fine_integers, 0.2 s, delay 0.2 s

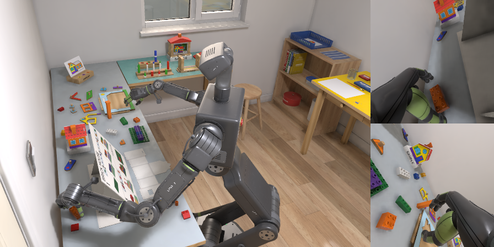R 616 -450 114, 53 -21 -82, 69 67 28, 55, tips 15 12 124, 23 82 126, 6 82 126, -10 40 66, -22 39 59. L 571 332 39, -3 -9 -100, -88 48 -1, 90, tips 15 6 124, 24 -100 125, 6 -99 125, -10 -40 66, -21 -39 60. Base. Camera -76 1105 1109, 18 -81 -56, -97 -24 3
61567,-45044,11371,10804,22880,534,5457,1509,1204,12406,2342,8170,12556,624,8151,12566,-1000,4045,6586,-2162,3896,5948,57079,33219,3939,15684,-26325,926,9035,1517,592,12418,2413,-9956,12531,608,-9930,12526,-999,-3972,6567,-2135,-3872,5957,0,0,0

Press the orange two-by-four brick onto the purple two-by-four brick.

61586,-45053,11381,10802,22883,524,5427,1493,1156,12408,2338,8165,12559,621,8146,12571,-1003,4024,6510,-2137,3890,5951,57087,33205,2195,15680,-26328,943,9019,1513,604,12414,2418,-9951,12534,612,-9911,12527,-1008,-3986,6590,-2091,-3857,6007,-1,3,-1
